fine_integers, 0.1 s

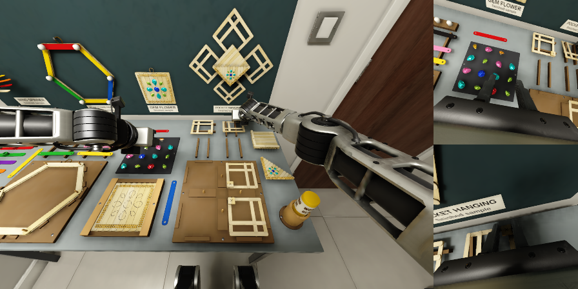R 737 -125 22, 68 0 -73, 0 -100 0, 26. L 462 226 132, 62 0 -79, -1 -100 0, 42. Base. Head 0 46. Camera 121 0 471, 70 0 -72, 0 -100 0
73723,-12517,2225,29203,-8,11557,2620,46184,22602,13250,29698,-114,10232,4233,0,0,0,-6,7993

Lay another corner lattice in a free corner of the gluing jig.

73746,-12578,2252,29200,-23,11553,2620,46180,22603,13234,29694,-102,10261,4233,-8,-2,0,-3,7974
